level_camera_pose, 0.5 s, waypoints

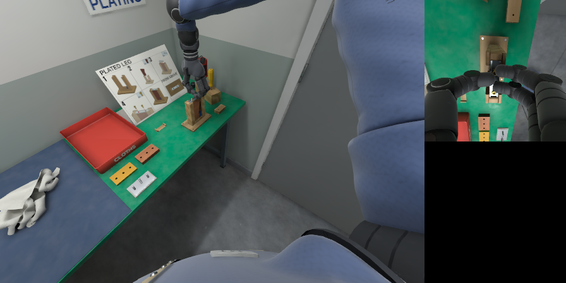R -79 460 693, 4 100 -2, 79 -4 -61, 0, tips 0 -12 158, 15 9 160, -15 7 160. Base. Camera 619, 0 76 65, 100 0 0
R480615423504600498579496439000t500500500i500500500m500500500 B500500500

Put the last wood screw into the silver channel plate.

R480616423504600498579495439019t500490500i500512500m500512500
